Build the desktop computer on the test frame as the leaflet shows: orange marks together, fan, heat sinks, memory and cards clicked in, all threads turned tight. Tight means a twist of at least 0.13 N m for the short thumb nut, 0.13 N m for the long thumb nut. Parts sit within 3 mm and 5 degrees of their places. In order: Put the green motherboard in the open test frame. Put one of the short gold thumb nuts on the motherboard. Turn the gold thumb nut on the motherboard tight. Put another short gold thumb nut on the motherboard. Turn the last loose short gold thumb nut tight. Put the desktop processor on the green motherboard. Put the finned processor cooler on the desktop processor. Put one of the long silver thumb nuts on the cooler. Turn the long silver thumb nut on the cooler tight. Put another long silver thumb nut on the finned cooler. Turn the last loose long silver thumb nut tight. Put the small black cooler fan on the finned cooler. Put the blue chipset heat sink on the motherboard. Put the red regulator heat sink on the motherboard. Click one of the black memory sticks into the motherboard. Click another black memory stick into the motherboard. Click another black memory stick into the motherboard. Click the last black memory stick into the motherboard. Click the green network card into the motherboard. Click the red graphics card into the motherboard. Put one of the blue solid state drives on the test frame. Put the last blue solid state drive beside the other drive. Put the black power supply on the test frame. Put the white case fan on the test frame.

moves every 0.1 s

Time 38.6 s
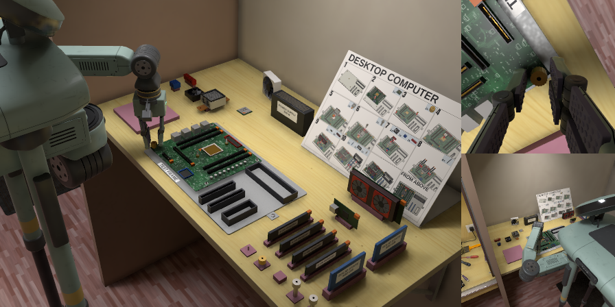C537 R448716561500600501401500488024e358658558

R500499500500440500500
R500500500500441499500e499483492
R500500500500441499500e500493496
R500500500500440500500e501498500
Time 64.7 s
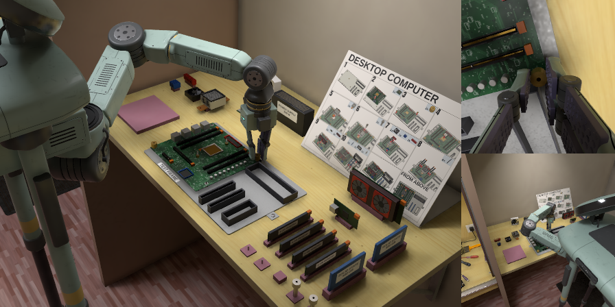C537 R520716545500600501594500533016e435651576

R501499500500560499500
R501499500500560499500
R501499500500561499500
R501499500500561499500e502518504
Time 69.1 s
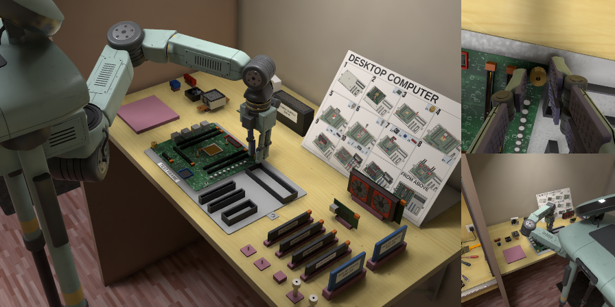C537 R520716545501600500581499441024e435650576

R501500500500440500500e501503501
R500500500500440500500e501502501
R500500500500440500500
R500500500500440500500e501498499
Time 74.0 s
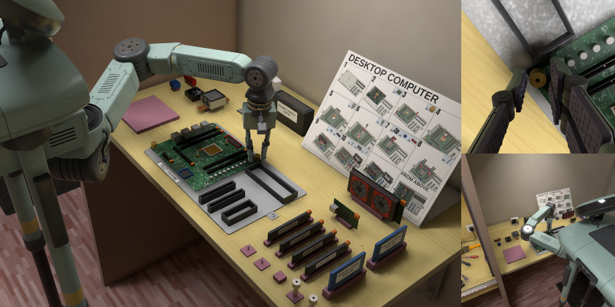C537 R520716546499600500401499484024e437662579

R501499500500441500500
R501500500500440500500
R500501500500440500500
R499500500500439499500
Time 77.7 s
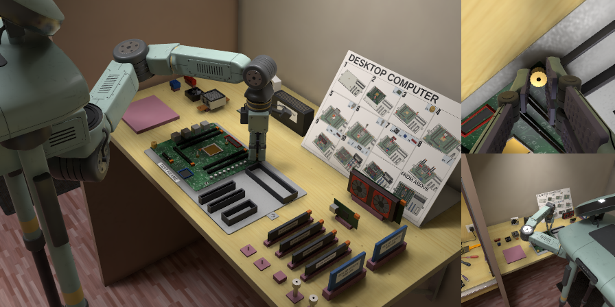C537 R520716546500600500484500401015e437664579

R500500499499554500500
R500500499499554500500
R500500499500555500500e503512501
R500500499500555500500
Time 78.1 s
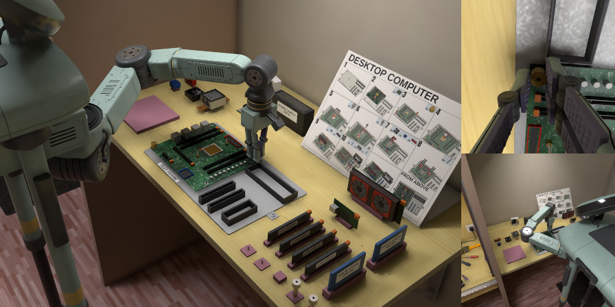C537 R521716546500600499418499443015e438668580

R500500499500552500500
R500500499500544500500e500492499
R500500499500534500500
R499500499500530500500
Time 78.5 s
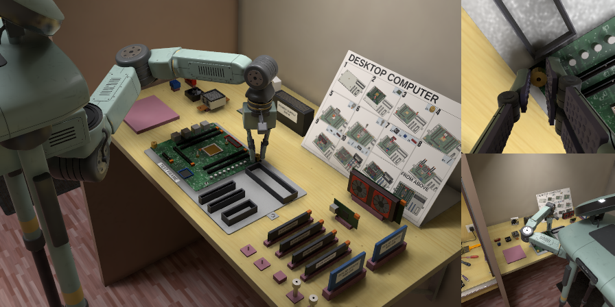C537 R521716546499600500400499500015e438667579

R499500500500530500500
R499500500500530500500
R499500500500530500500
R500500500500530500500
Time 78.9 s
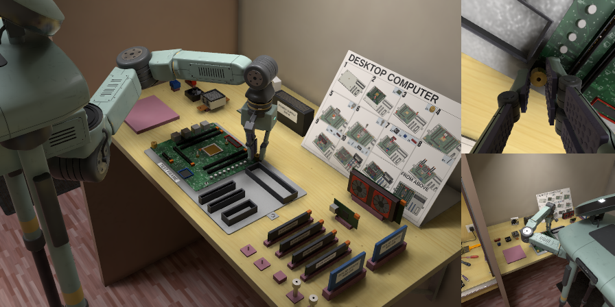C537 R521716546500600500410500543016e438669580

R500500500500528501500
R499500500500522501500
R500500500500494500500
hold
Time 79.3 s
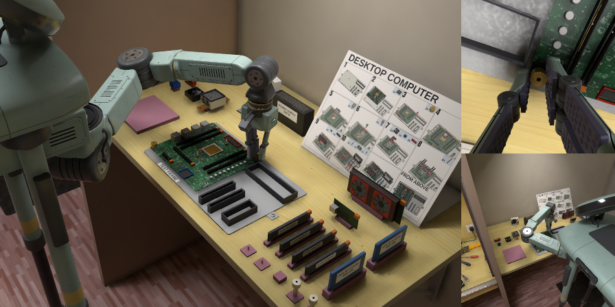C537 R521716546499600500415499553016e439670580

hold
hold
hold
R500500500500500500511
hold
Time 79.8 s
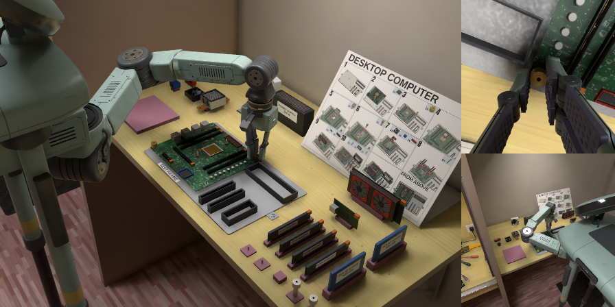C537 R521716546499600500415499553016e439670580

hold
hold
R500497501500499500500
R499488505500497500500e496485499
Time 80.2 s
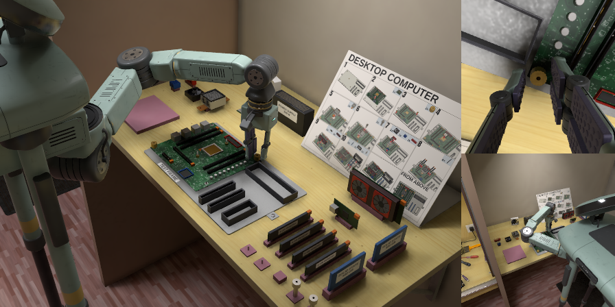C537 R521715546499600500415499552027e439669579

R499481513500494500521e491474498
R497482531500485500500e484479500
R495488549500476500500
R494495558500471500500
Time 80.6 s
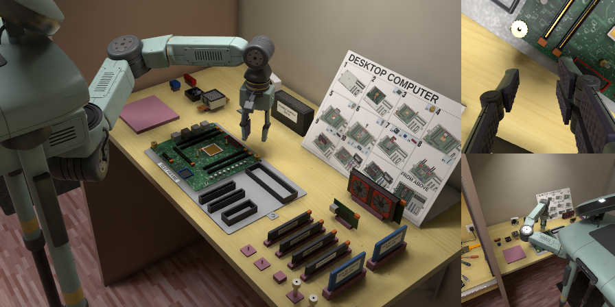C537 R519708562499600499404499527044e433661579

R493499561501469500500
R493500560501470499500
R494500562501469499500
R494501561501470500500
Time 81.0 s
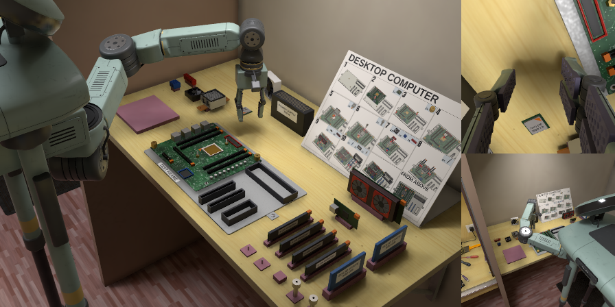C537 R516708588500600499402500482048e428661580

R494502559501471500500
R494504559501470500500
R495509554501473500500
R497516536501482500500
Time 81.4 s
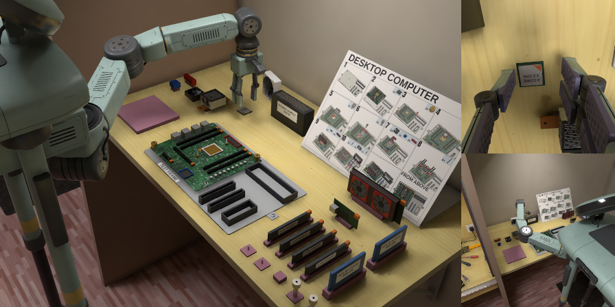C537 R514711612500600499417499444048e430662580

R499520519501491499500
R500513507501497499500
R500504501501499500500
hold
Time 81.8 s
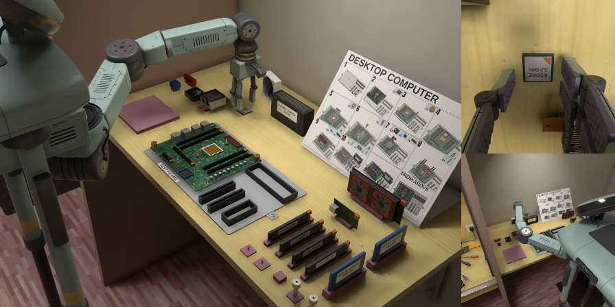C537 R514715615500600500420500440048e431664580

hold
hold
R500501500
R500508501
R499515501
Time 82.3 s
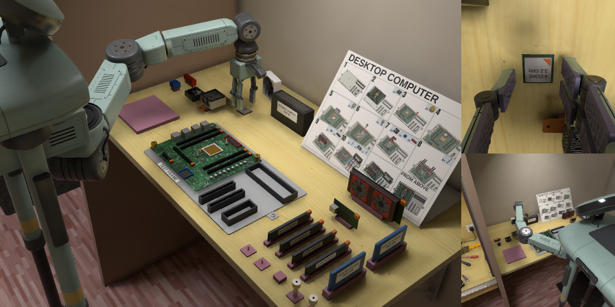C537 R514716615500600500420500440048e431665581

R499514501
R500509501
hold
R500502500
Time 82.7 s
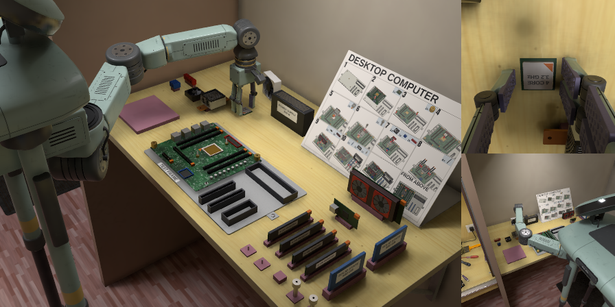C537 R514721615500600500420500440048e430667581

R500500500500500500473
R500500500
hold
hold
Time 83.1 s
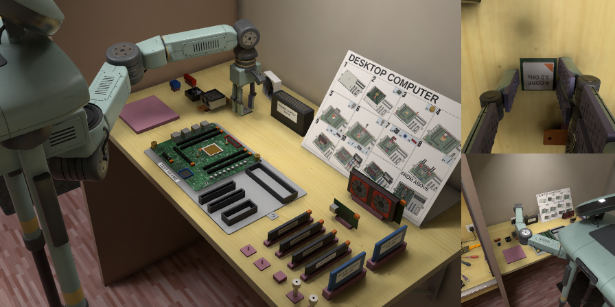C537 R514721615500600500420500440037e430667581

hold
hold
hold
R500502500
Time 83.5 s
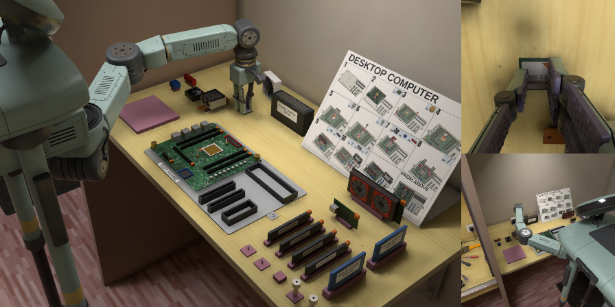C537 R514721615500600500420500440021e430667581

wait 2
R500499500
R500494500
R500481500
R501473500500500500527
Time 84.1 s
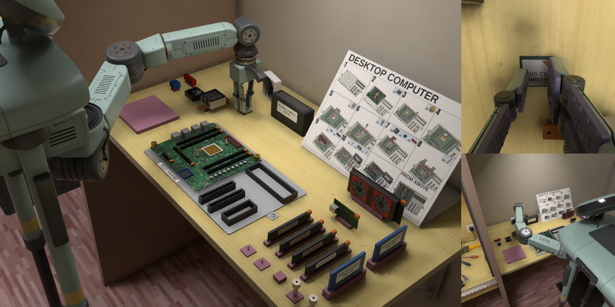C537 R514717615500600500420500440021e430665581

R501487500
R501505500
R500510501
hold
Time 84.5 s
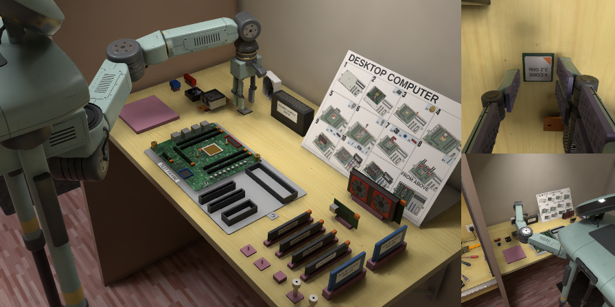C537 R514715615500600500420500440043e431664580

hold
hold
hold
hold
R500508500
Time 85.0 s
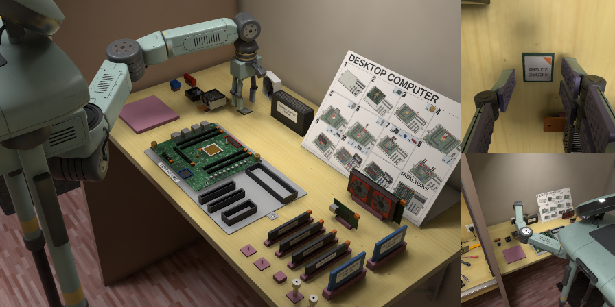C537 R514716615500600500420500440048e431664580

R500515500
R500515500
R500509500
hold
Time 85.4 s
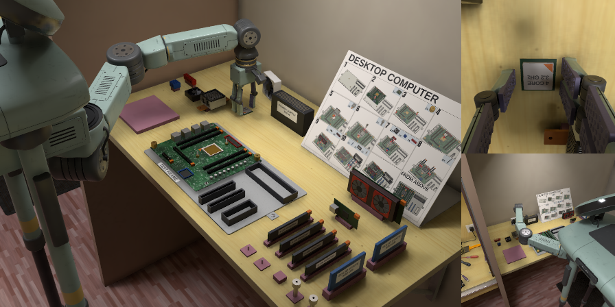C537 R514721615500600500420500440048e431667581

hold
R500500500500500500473
hold
R500501500
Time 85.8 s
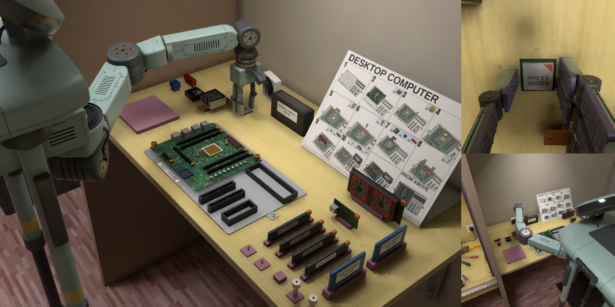C537 R514721615500600500420500440038e431667581

hold
hold
hold
hold
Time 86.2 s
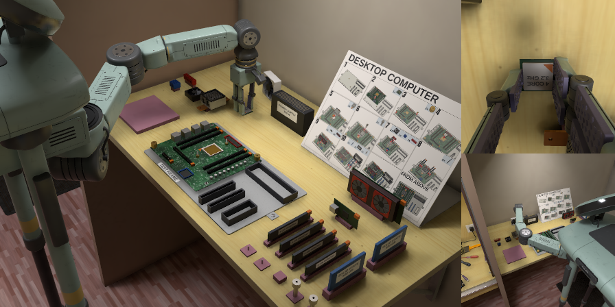C537 R514721615500600500420500440031e431667581

hold
hold
hold
hold
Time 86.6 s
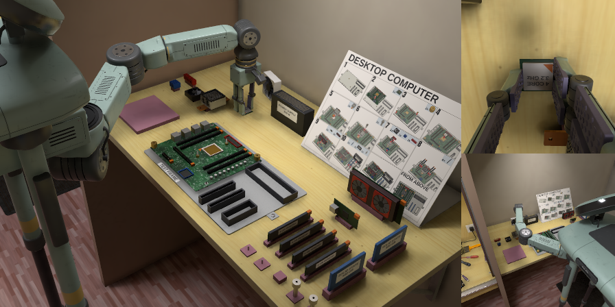C537 R514721615500600500420500440031e431667581

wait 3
R500501500
hold
hold
R497490492500506500500
R493480482500514500500
R487477468500525500500
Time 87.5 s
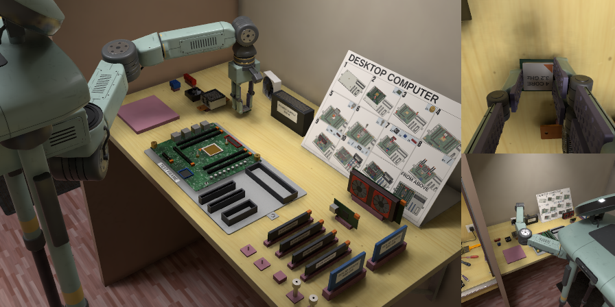C537 R512716610500600501412501452031e428665581

R482482457500534500500
R479487452500538500500
R479489450499539501500
R480491450498539501500
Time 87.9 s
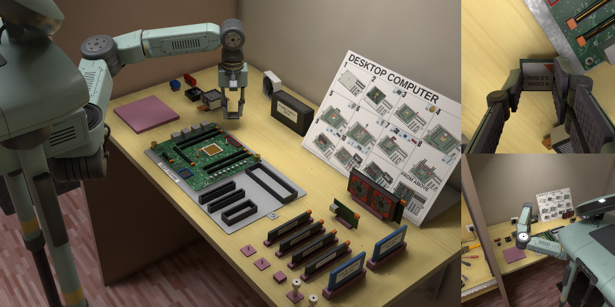C537 R503710589501600501400501506031e415662581

R480492450499539501500
R479492451499538501500
R479491450499539501500e483495497
R481495453499537500500e485491496
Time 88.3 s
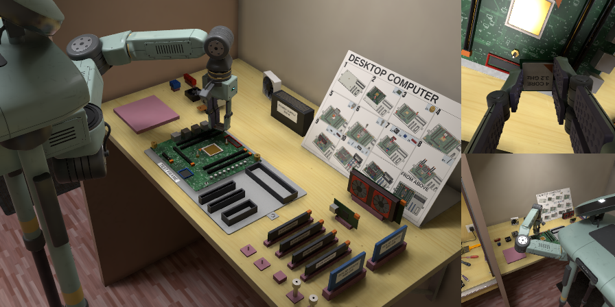C537 R495707571501600501415500553031e406661580

R482501456499535500500e489496497
R487510469499525501500
R494516483499513501500
R498512493498505500500
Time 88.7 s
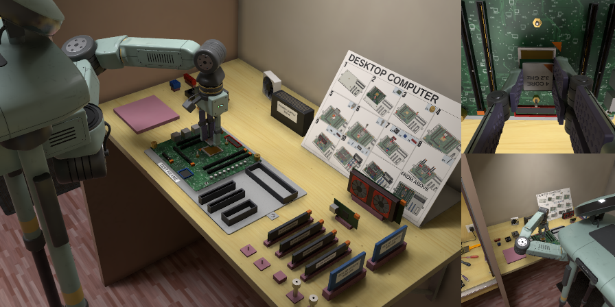C537 R489711557500600500441500581031e403662580

R500504497499502500500
hold
R500500500
hold
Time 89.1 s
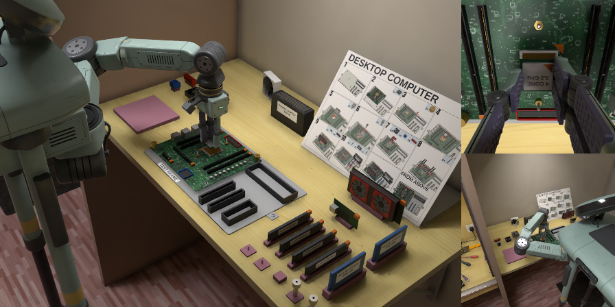C537 R489712557500600500442500581031e403663580

R500502501
R500505500
R500506500
R500506500
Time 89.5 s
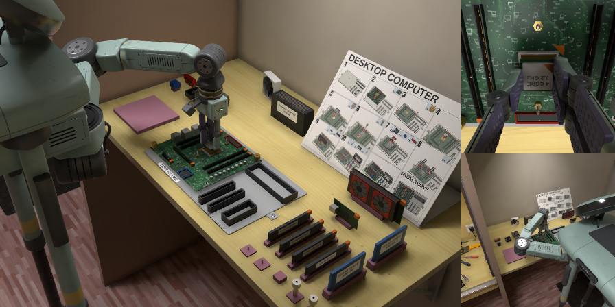C537 R489714557500600500442500581031e403663580

R500505500
R500505500
R500506500
R500505500
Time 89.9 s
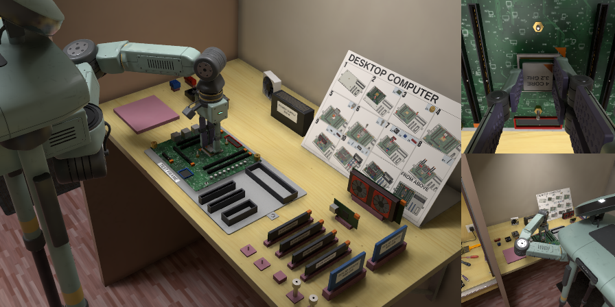C537 R489716557500600500442500581031e402665580

R500504500
R500504500
R500504500
R500503500
hold
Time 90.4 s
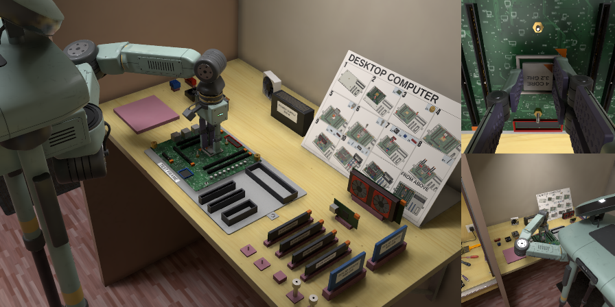C537 R489717557500600500442500581031e403665581

hold
R500502500
R500502500499500500510
hold
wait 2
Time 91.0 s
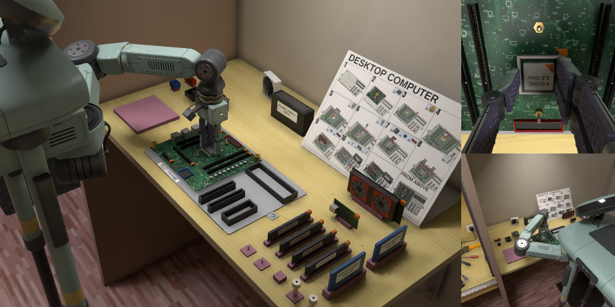C537 R489717557500600499442500581038e403665581

R500499502500498500500
R500489506500492500500
R500479512500484500531
R499478520500473500500
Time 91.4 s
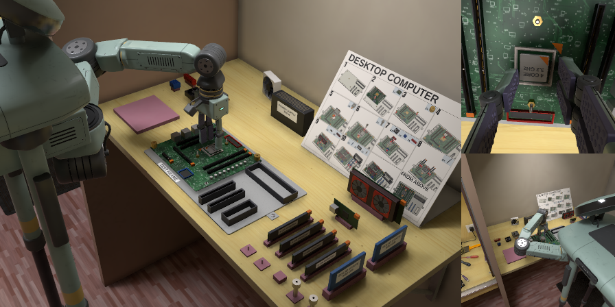C537 R489713559500600500432500574043e402663580

R499482527500462500500
R500487530500458500500
R500490531500457501500
R500492531500457501500
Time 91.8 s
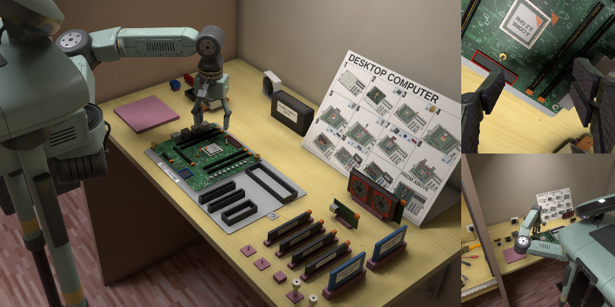C537 R489706572500600499403500522072e400656578

R499493530501457500500
R499494531501456500500
R500494530501457500500
R500495531501457500500
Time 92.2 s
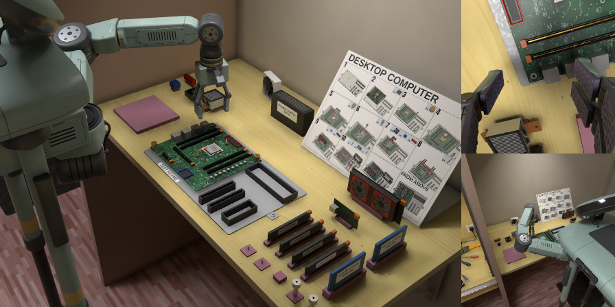C537 R489704585500600499409499459072e400651576

R500494530501457500500
R499494531501457500500
R499494531501457500500
R500495530500457499500e507502502
